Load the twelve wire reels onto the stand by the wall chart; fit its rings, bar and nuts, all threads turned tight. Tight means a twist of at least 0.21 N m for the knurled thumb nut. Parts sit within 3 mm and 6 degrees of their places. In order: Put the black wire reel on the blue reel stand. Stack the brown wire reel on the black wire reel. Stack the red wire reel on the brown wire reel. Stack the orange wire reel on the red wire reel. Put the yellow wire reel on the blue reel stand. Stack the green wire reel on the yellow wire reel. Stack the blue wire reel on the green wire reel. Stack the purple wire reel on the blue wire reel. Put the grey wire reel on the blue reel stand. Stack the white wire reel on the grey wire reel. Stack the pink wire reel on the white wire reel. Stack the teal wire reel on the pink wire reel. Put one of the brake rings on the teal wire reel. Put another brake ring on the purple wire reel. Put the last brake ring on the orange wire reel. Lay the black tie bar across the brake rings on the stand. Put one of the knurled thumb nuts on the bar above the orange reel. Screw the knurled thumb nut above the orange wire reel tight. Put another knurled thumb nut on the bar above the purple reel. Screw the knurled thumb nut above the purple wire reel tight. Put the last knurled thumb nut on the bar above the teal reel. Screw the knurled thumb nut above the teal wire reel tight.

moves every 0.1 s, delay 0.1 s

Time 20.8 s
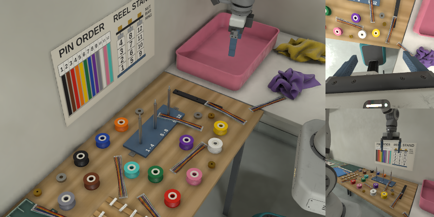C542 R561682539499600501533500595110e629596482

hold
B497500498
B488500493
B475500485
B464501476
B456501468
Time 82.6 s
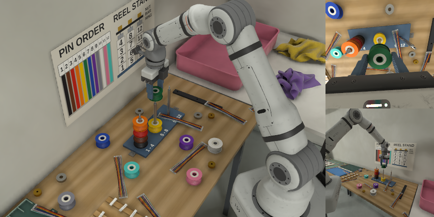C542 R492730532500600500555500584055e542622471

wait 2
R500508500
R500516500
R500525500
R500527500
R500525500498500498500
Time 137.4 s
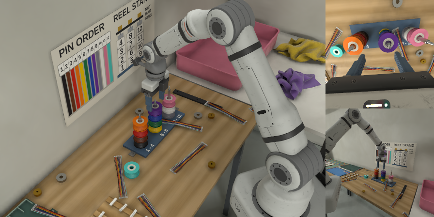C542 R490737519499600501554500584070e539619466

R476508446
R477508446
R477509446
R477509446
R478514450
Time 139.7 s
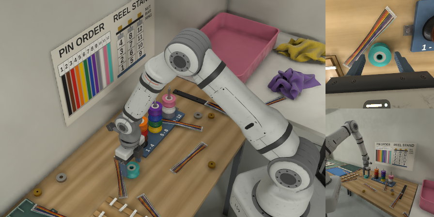C542 R472774477499600500554500584070e514635455

hold
hold
R500499500500500500481
hold
hold
hold
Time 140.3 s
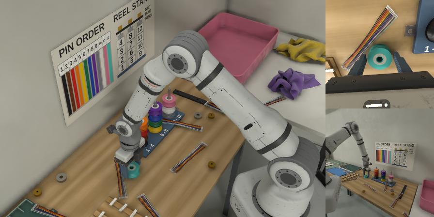C542 R472775477499600500554500584056e513636455

hold
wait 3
R500490500
R500478500
R501461501
R503451502
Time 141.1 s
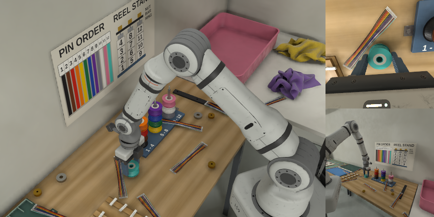C542 R472769477499600500554500584055e517630454

R508447509
R515451518
R524462529
R530472537
R533480541
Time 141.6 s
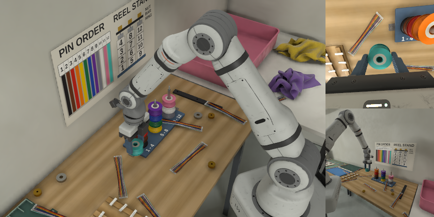C542 R479746485499600500554500584055e532617453

R533482543
R532482544
R531482545
R530482545
R529483545
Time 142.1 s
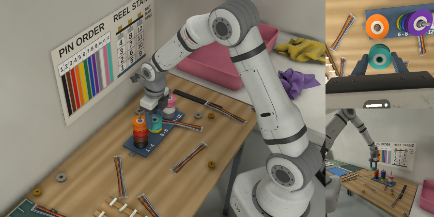C542 R495737507499600500554500584055e544614461

R529482546
R528483546
R525485548
R518488550
R507494553
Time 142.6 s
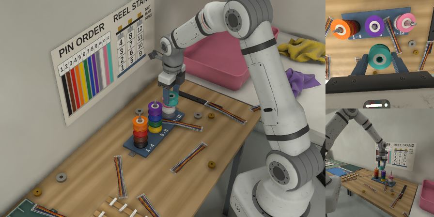C542 R509729530499600500554500584055e551616470

R496500552
R489505544
R487507533
R490504519
R495502509
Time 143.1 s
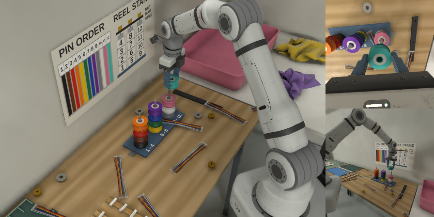C542 R506730552499600500554500584055e547627482

R498500502
hold
hold
R500507499
R500515500
R500523500
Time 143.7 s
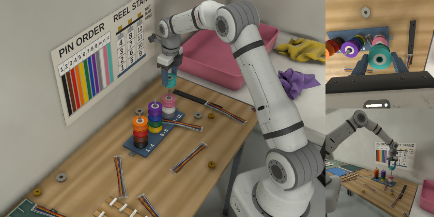C542 R506732553499600501554500584055e547629483

R500526501
R500529499
R500529500
R500525500
R500517500
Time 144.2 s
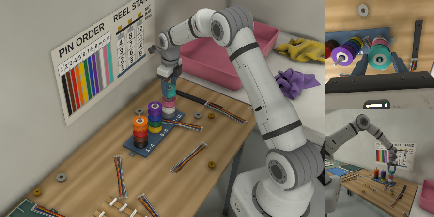C542 R505746553499600501554500584055e544635488

R500509500
hold
hold
R500500500500500500515
hold
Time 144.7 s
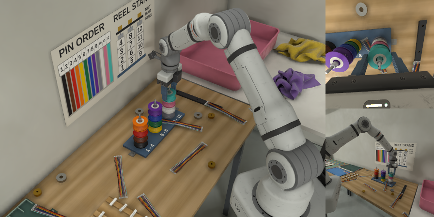C542 R505749553499600501554500584055e544636488

hold
hold
R500498500
R500490500
R501480500500500500479
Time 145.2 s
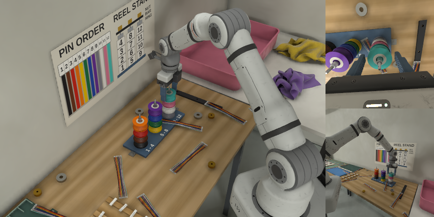C542 R505749553499600501554500584070e544635488

R504470500
R508469500
R519485500
R530507500
R539525501
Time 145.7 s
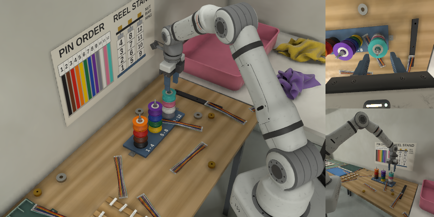C542 R511738553499600501554500584049e549629485

R543532502
R544536501
R542537501
R534540501
R525542501
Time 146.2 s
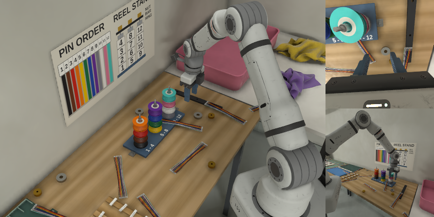C542 R533757554499600501554500584049e557633492

R515539500
R507533500
R503520500
R500510500
hold
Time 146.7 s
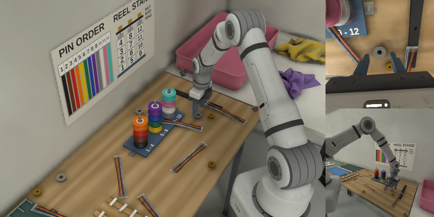C542 R537771554499600501554500584049e557641498

hold
hold
R500507500
R500515500
R500518500
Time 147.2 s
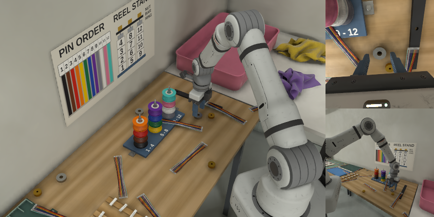C542 R537774554499600501554500584049e556643499

R500515500
R500508499
hold
hold
R500500500500500500478
hold
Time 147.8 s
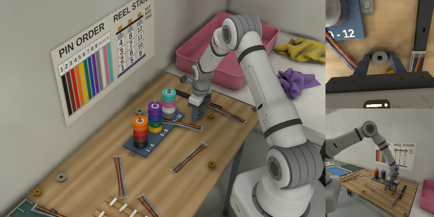C542 R537778554499600501554500584049e556646501

hold
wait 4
R500499500500500500492
hold
hold
hold
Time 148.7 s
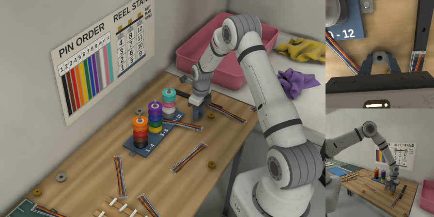C542 R537778554499600501554500584034e556646501

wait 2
R499490500
R499479500
R496463500
R493453498
R488447498
R486447498
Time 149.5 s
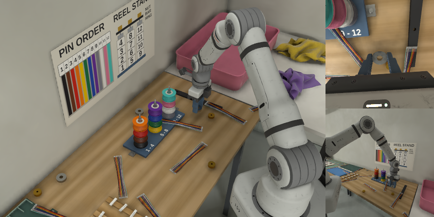C542 R535763554499600501554499584034e557634493

R484448498
R482448498
R478450497
R472456498
R462472500
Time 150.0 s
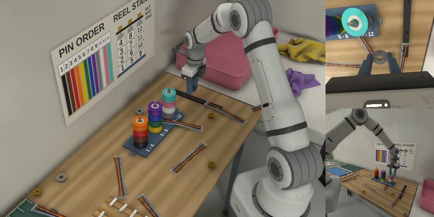C542 R526737552499600501554500584034e556624483

R455489501
R458503502
R467508501
R481506501
R491503501
